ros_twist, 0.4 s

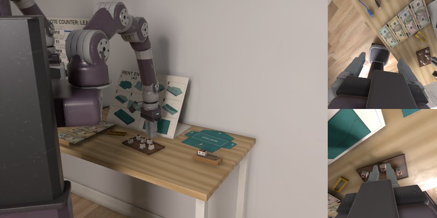R 411 -410 49, 0 -1 -100, -88 -48 0, 24. L 487 9 290, 0 0 -100, 0 -100 0, 94. Base. Camera -897 -263 614, 94 -15 -32, -16 -99 -1

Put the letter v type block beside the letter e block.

right_twist: {linear: {x: 0.000, y: -0.001, z: -0.013}, angular: {x: 0.00, y: 0.00, z: 0.00}}
right_gripper: {position: 0.024}
left_twist: {linear: {x: 0.000, y: 0.000, z: 0.000}, angular: {x: 0.00, y: 0.00, z: 0.00}}
left_gripper: {position: 0.094}
cmd_vel: {linear: {x: 0.000, y: 0.000}, angular: {z: 0.000}}
